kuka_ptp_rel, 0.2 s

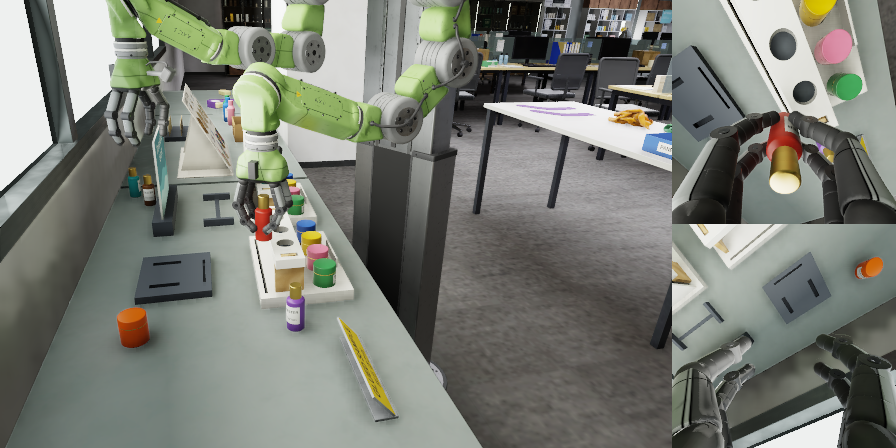R joints -5 7 75 33 65 -153 42, 566 -154 299, 0 0 -100, 88 47 0, 72, tips 18 -44 146, 18 44 146, -18 44 146, -18 -44 146. L joints -13 -15 53 72 54 -141 8, 462 109 156, 1 1 -100, -50 86 0, 9, tips 19 12 146, 18 -13 146, -18 -14 146, -18 13 146. Torso joints 824. Base. Camera 991 823 536, -66 -64 -39, -71 71 3

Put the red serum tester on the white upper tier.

R: PTP_REL {A1 0.00, A2 0.17, A3 -0.19, A4 -0.03, A5 -0.05, A6 0.06, A7 -0.05}
R: GRIP(72.2)
L: PTP_REL {A1 -5.06, A2 -7.05, A3 3.66, A4 3.49, A5 1.10, A6 -1.04, A7 3.89}
L: GRIP(0.0)
